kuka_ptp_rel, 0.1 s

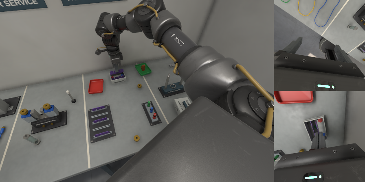R joints 100 23 -127 57 -66 25 -122, 658 -341 68, 0 0 -100, 93 -37 0, 1. L joints -39 135 41 112 -69 28 147, 471 388 243, 0 0 -100, 0 -100 0, 110. Torso joints 690. Base. Head -40 50. Camera 109 -49 582, 49 -41 -76, -64 -77 0

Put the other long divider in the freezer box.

R: PTP_REL {A1 -0.38, A2 -0.19, A3 0.03, A4 -0.19, A5 0.24, A6 -0.13, A7 0.13}
R: GRIP(0.0)
